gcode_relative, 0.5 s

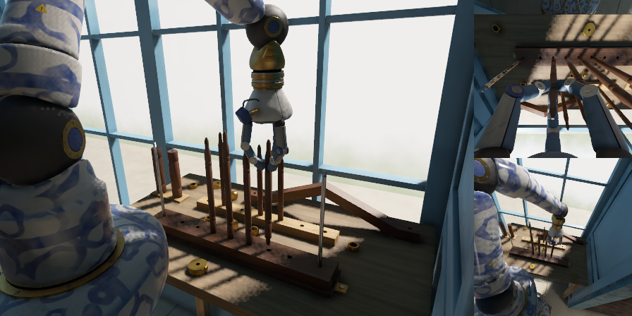R 413 -138 242, 0 0 -100, 50 87 0, 10, tips 0 -12 145, 11 6 145, -12 7 145. Base. Camera -124 -413 473, 79 51 -34, 53 -85 -4

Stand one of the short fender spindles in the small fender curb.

G91 G1 X-1.9 Y0.6 Z-4.0 A0.0 B-0.5 C0.0 S0.0
M100 (middle) 1.4 0.3 0.3
